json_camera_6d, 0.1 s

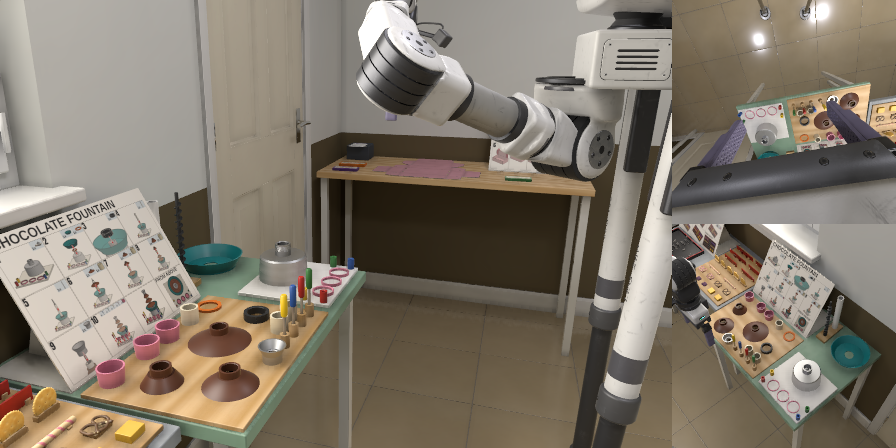R 118 -218 1058, 0 96 29, -27 28 -92, 110. Base. Camera 562, 0 -96 -29
{"arm": {"position": [0.118, -0.218, 1.058], "rotation": [0.963, 0.083, -0.258, -0.271, 0.279, -0.921], "gripper": 0.110}, "base": [0.000, 0.000, 0.000]}

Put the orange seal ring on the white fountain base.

{"arm": {"position": [0.115, -0.217, 1.059], "rotation": [0.963, 0.080, -0.259, -0.271, 0.280, -0.921], "gripper": 0.110}, "base": [0.031, 0.004, 0.000]}
